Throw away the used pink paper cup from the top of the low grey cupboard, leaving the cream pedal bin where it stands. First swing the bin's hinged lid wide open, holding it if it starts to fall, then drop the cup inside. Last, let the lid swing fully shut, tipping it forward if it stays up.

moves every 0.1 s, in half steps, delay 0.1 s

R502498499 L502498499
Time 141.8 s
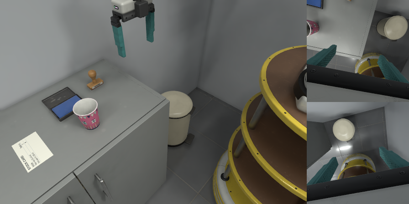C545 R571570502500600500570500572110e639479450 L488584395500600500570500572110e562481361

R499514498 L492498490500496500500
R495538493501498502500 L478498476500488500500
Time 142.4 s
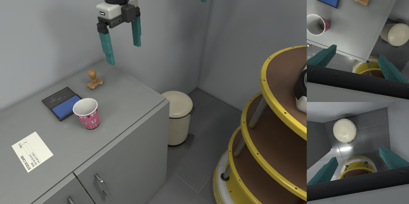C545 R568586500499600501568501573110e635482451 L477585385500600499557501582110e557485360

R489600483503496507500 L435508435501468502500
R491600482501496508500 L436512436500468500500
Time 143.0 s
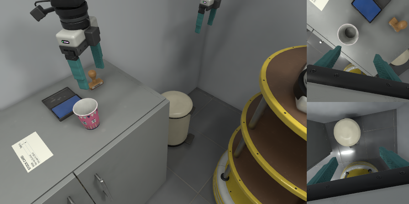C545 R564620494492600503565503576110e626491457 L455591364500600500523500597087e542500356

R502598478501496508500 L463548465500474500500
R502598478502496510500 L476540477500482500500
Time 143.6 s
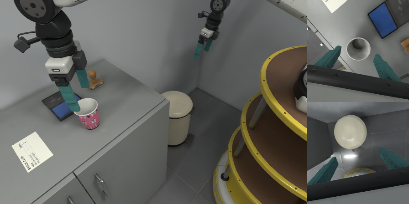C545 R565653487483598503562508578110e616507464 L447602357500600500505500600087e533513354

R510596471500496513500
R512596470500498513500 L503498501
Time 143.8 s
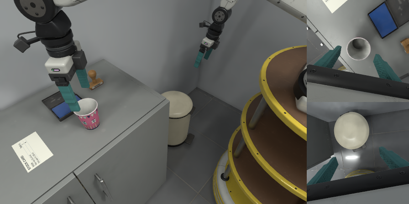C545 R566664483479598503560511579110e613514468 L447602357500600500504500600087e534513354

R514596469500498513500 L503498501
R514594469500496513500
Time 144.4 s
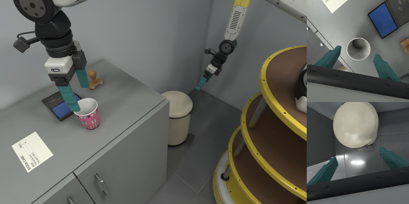C545 R570696473465594501555520581110e609543477 L447602357500600500505500600087e533514354

R506594466497498516500
R505594466498498518500
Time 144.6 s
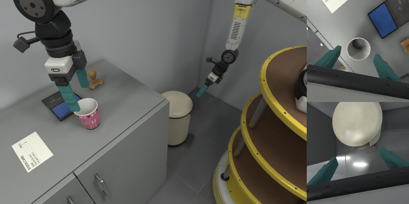C545 R571707469460592500553523581110e610555480 L447602357500600500505500600087e533514354

R500592466498498518500e526620505
R496592467498498518500e529620498
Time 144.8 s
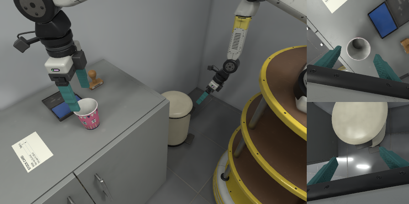C545 R571718465454589499551527581110e613568482 L447602357500600500505500600087e533514354

R492578473499498515500e532606494
R493558481500500513500e530580493
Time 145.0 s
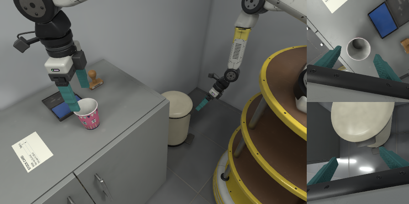C545 R570728462449586498549531582110e616581482 L447602357500600500505500600087e533514354

R496532489499500509500e519550495
R499512496e510520498
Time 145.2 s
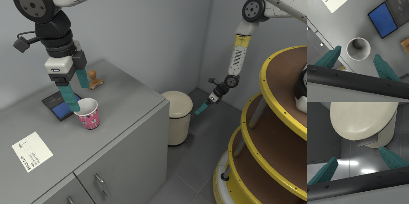C545 R569733460445584498547533582110e619590481 L447602357500600500505500600087e533514354

Re502506499
hold
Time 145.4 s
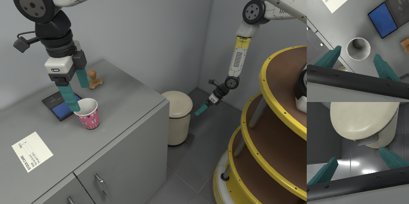C545 R569734460445583497547534582110e621593481 L447602357500600500505500600087e533514354

hold
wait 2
R503498501 L506496500
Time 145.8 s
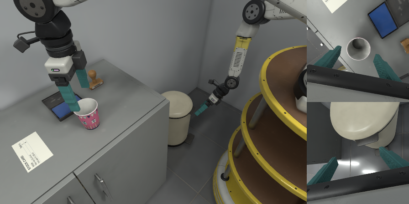C545 R569734460445583497547534582110e620593481 L447602357500600500505500600087e533514354

hold
R502498499
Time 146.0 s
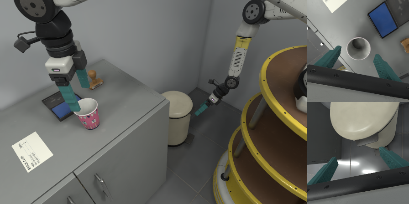C545 R569734460445583497547534582110e621593481 L448602357500600500505500600087e533513354

hold
R502498499
R500502500 L504500500
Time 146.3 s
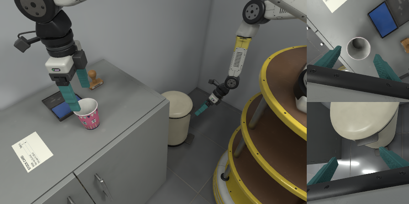C545 R569734460445583497547534582110e621593481 L448602357500600500505500600087e534513354

R491520499 L504522500
R482540498 L503548501
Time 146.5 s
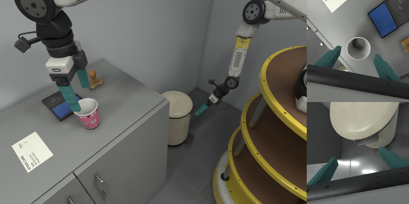C545 R569735460445583497547534582110e621593481 L448602357500600500505500600087e534513354

R475552496500502500500 L503570501
R473556497 L503578501501500502497
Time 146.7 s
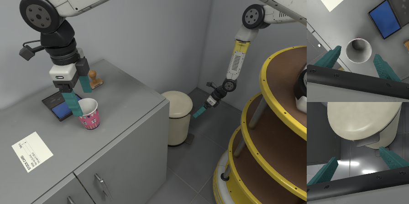C545 R566740460445583497547534582110e621597479 L448609357500600500505500600087e533515354

R470552499 L503570501
R468542499 L503552501
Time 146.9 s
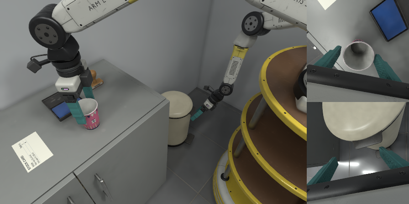C545 R563747459445583497548534581110e621604475 L448618357500600500504500600087e531518354

R471518498 L503528501500500500500
R476494498 L503508501500500500497
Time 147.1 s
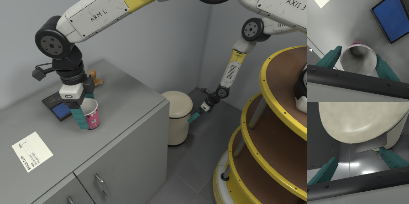C545 R559751459445583497548534581110e621609472 L448624357500600500505500600084e530521355

R483464500
R494442500 L504496500500500500497
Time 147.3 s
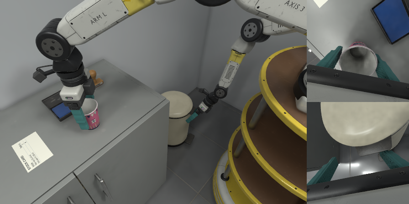C545 R557749459445583497548534581110e620610470 L447624357500600500504500600081e529522355

R492422507
R485410510 L503496501500500500497
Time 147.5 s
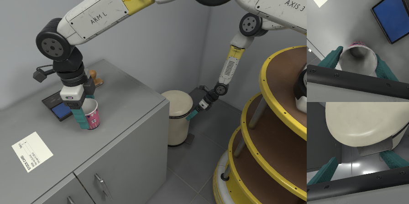C545 R556742459445583498548534581110e617603472 L448624358500600500504500600078e529522355

R478402515
R468398518 L502498499500500500497
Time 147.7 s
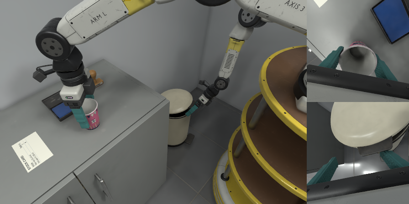C545 R555732460445584498549534581110e614594475 L448624358500600500504500600075e529522355

R462400523
R455404528
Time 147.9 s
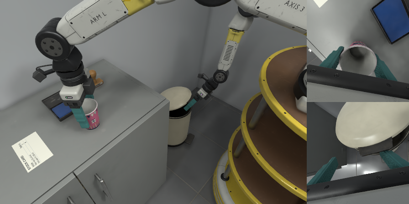C545 R551721462445584498549534581110e611583477 L447624358501600500504500600073e529522355

R448410532
R443414536 L504498500501500502497
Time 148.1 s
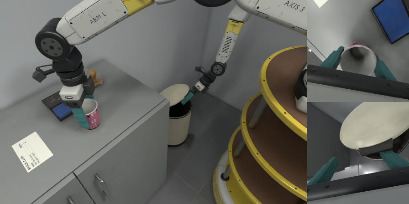C545 R546711465445584498548534581110e610573478 L447624358501600500504500600072e529522355

R437420538500498500500 L504498500501500502496
R432426540
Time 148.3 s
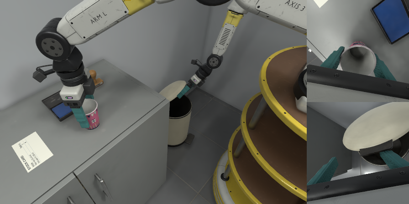C545 R540702469445584498548533581110e609565478 L448624357500600500504500600070e530522355

R429434544498498501500
R424440548
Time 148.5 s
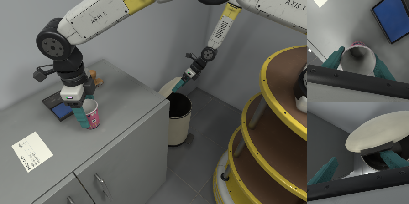C545 R532695473446584498548533581110e608559478 L448624358500600500504500600069e530522355

R423450550 L503498501500500500497
R421456551500500500500 L502498499500500500496
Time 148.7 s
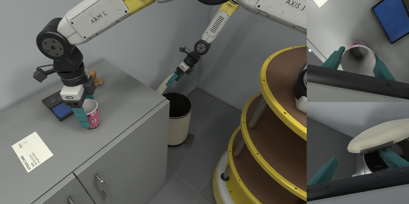C545 R523689478446584497548534581110e608558478 L448624358500600500504500600068e530522355

R422466548
R427476544
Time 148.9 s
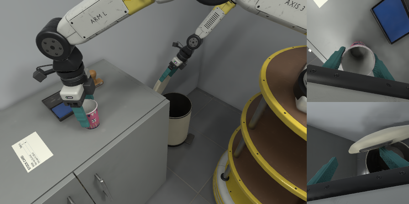C545 R514685484446584497548534581110e608559478 L447624358500600500505500600066e530522355

R441484537
R455490529
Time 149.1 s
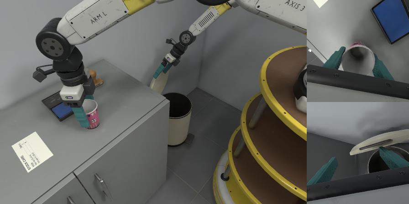C545 R506683488446584497548534581110e606564476 L447624358500600500504500600065e530522355

R465494521
R474496516 L504498500500500500497
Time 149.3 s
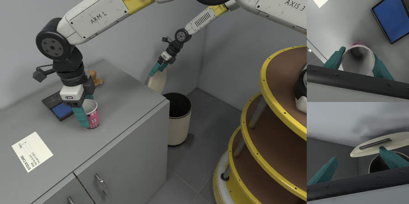C545 R501682491446584497548534581110e605569475 L447624358500600500504500600065e530522355

R489494506 L504498500500500500496
R505490496 L503494501500500500509
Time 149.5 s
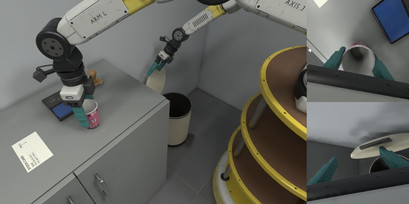C545 R499682493446584497548534581110e604572473 L448624358500600500504500600065e530522355

R521486488 L502472499
R529480485 L502444499
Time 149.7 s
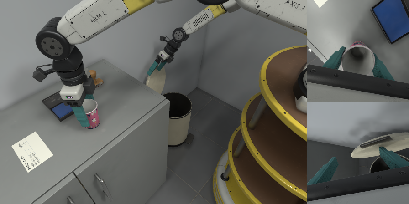C545 R500681492446584497548534581110e604571473 L448623358500600500504500600065e530522355

R522486490 L504428500500500500509
R509494495 L504432500500500500497
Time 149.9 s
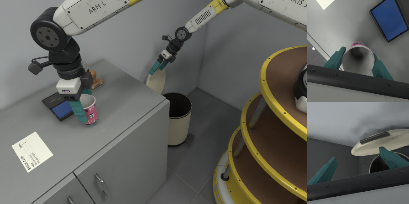C545 R503679491446584497548534581110e605566475 L447616358500600500504500600063e531519354

L502458499
L502484499
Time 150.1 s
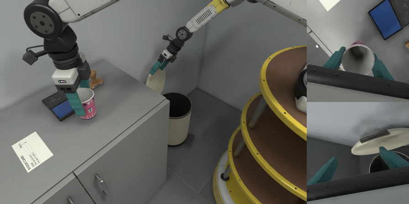C545 R503679490446584497548534581110e605564475 L447609358500600500504500600065e532516354

L504498499500500500509
L504498499500500500497
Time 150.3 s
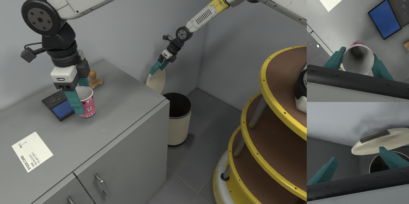C545 R503679490446584497548534581110e605564475 L447609358500600500505500600063e532515354

hold
hold
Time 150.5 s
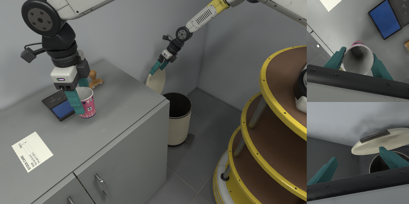C545 R503679490446584497548534581110e605564475 L447609357500600500505500600064e533515354

hold
hold
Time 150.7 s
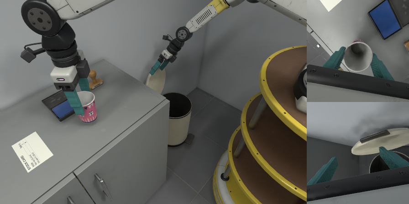C545 R503679490446584497548534581110e605564475 L447609357500600500505500600065e532515354

hold
hold
hold
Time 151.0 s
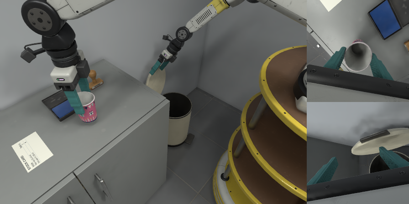C545 R503679490446584497548534581110e605564475 L447609357500600500505500600062e532515354

hold
hold
R504496499
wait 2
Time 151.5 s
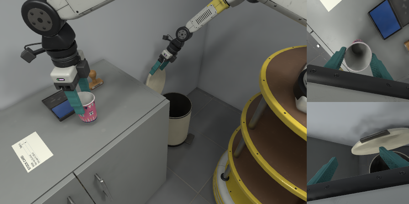C545 R503679490446584497548534581110e605564475 L447609357500600500505500600062e532515354

hold
R521490505499500492500 L517488522
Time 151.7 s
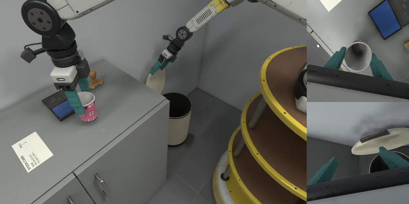C545 R503679490446584497548534581110e605564475 L447609357500600500505500600062e532515354

R542482510500498483500 L529480545503498501500
R564470517502496476500 L542470566503498503500
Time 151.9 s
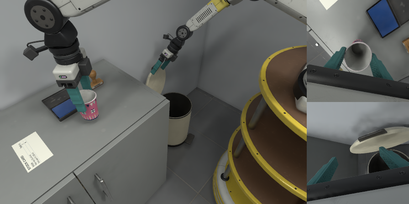C545 R506678491449586497550532581110e605563476 L449608361500600500504500600062e533514355

R581462523504496471500 L548468578503498503500
R590456529503496469500 L552470589505498502500
